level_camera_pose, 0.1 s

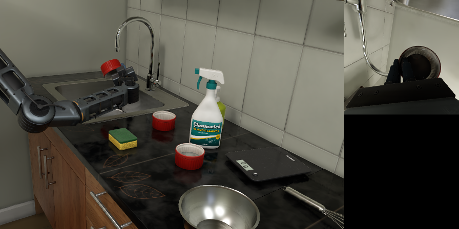R -196 367 1430, -29 -18 94, -88 42 -20, 12. Camera 1370, 3 37 93, 100 -8 0
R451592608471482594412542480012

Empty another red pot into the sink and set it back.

R451591608471482594411542480001
